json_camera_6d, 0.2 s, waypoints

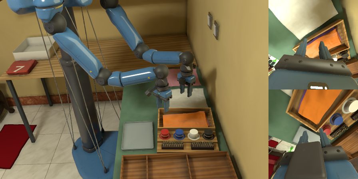R 157 99 1429, 9 84 54, 66 35 -66, 42. L 302 19 1529, 8 83 55, 66 37 -66, 42. Base. Camera 1798, -9 -84 -54
{"right": {"position": [0.157, 0.099, 1.429], "rotation": [0.747, -0.417, 0.518, 0.658, 0.355, -0.664], "gripper": 0.042}, "left": {"position": [0.302, 0.019, 1.529], "rotation": [0.746, -0.417, 0.519, 0.660, 0.365, -0.656], "gripper": 0.042}, "base": [0.000, 0.000, 0.000]}

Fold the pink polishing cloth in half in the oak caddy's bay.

{"right": {"position": [0.157, 0.099, 1.429], "rotation": [0.747, -0.417, 0.518, 0.658, 0.355, -0.664], "gripper": 0.042}, "left": {"position": [0.302, 0.019, 1.529], "rotation": [0.746, -0.416, 0.519, 0.660, 0.365, -0.657], "gripper": 0.042}, "base": [0.000, 0.000, 0.099]}
